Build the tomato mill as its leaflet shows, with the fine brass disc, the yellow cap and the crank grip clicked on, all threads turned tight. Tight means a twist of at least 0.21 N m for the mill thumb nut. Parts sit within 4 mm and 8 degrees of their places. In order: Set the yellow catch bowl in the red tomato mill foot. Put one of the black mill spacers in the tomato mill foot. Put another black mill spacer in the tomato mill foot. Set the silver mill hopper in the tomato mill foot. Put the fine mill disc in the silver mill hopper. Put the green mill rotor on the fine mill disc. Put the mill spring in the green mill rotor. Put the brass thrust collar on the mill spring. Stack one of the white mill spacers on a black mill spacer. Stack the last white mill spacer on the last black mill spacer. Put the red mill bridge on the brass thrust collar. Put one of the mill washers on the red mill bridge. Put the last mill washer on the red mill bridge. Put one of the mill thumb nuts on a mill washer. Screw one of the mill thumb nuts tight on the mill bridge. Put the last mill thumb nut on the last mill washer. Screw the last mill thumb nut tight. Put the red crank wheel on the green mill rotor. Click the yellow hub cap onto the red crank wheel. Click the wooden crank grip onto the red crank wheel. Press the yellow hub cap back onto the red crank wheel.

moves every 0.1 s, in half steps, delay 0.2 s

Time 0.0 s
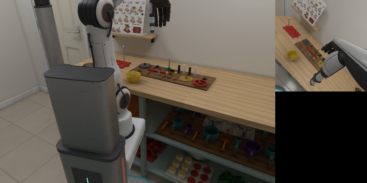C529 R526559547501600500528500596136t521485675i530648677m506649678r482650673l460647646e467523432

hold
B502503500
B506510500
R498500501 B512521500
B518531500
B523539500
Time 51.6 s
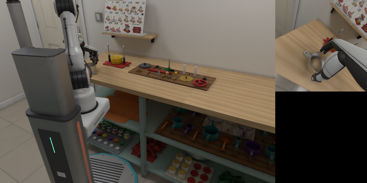C529 R402645634501600500547500588118t521497677i534636678m509636678r486557594l470556584e413526519

hold
hold
Rt500504500i500494500m500495500
hold
Rt500504500i500494500m500495500
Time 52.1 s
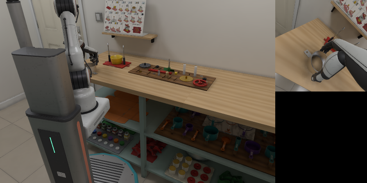C529 R402647634501600500548500588118t521497677i534636678m509636678r486557594l470556584e413526520

Rt500504500i500494500m500495500
Ri500494500m500495500
Rt500504500i500494500m500495500
Rt500503500i500501500m500495500
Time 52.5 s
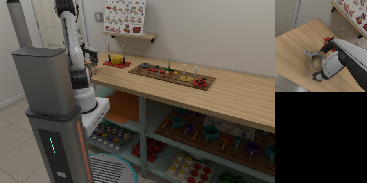C529 R402647634501600500548500588106t522502677i534628678m508630678r486557594l470556584e413526520

Rt500499500i500501500m501495500
Rt500502500i500497500m500499500
Rt500510501i499493501m500496500r500500497l500500498
Rt500519500i499490500m500493499r500500496l501500496
Rt500521500i499490500m500492499r500500496
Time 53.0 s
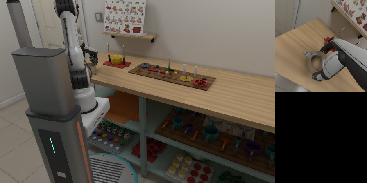C529 R402647634501600500548500588101t522503677i534626678m509625678r486557594l470556584e413526520

Rm500491499r500500496l501501496
Rt501519500i499489500r500500496l501501496
Rr500500496
Rr500501496l500501497
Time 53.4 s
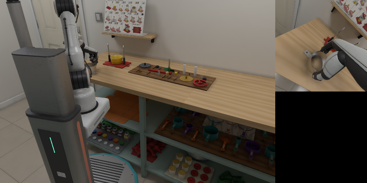C529 R402647634501600500548500588098t521505677i534624678m509624678r486557589l470556580e413526520

Rr499501496l500501497
R502486499
R502466499r499501496l500501497
R509442505
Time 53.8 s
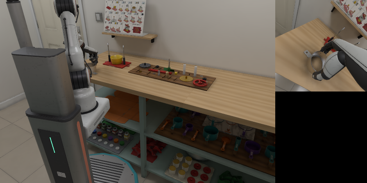C529 R402647634501600500547500588097t521506677i534624678m509624678r486558584l470558576e413526520

R521422515500498500500
R534410525500494500500r500502499l500501499
R544412532501492502500
R552420537501492502500
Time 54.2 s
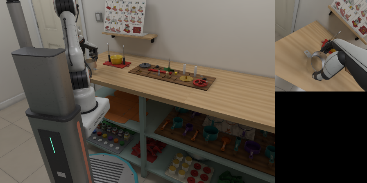C529 R404637635501600500547499588097t521506677i534624678m509624678r486558581l469559573e414525516

R560422540500490500500r500502499
R566426539500490500500
R570432538500488500500
R574440541502486499500
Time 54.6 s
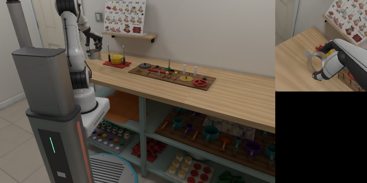C529 R414619643501600500541500591097t521506677i534624678m509624678r486560580l469560573e417524514

R579444543502486499500
R580452546502486499500
R580460551502488499500
R579470554502488499500
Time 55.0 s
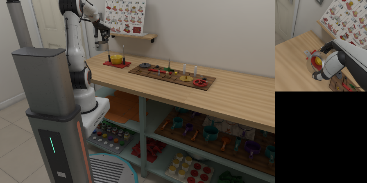C529 R430606653500600500532500595097t521506677i534624678m509624678r486561579l469560572e420525519

R578478556502488499500
R565490551502492499500
R547500539504496498500
R526504520504498498500
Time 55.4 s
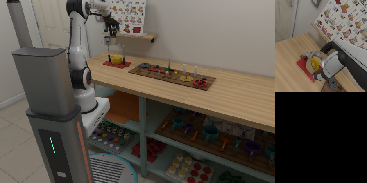C529 R447600664500600499523501597097t521506677i534624678m509624678r486561579l469560572e426530531

R510500504
R502498499502500499500
hold
hold
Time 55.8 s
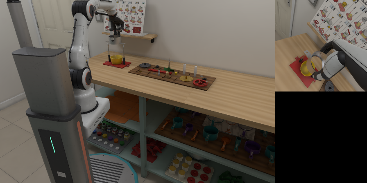C529 R454600670501600500521500598097t521506677i534624678m509624678r486561579l469560572e429533537

hold
hold
Rt502519500
hold
hold
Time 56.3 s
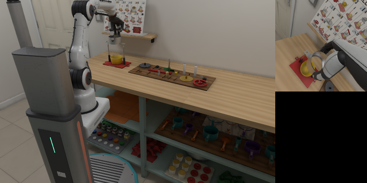C529 R453600670501600500521500598097t521506677i534624678m509624678r486561579l469560572e429533537

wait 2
R501500497
R501506497499500498500
R501508497
R499508498
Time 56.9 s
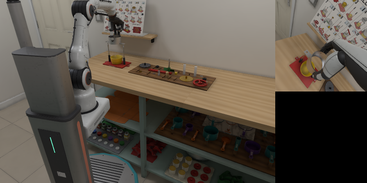C529 R453601670501600500521500598097t522506677i534624678m509624678r486561579l469560572e429533537

R501508497
R501508497
R501504497
hold
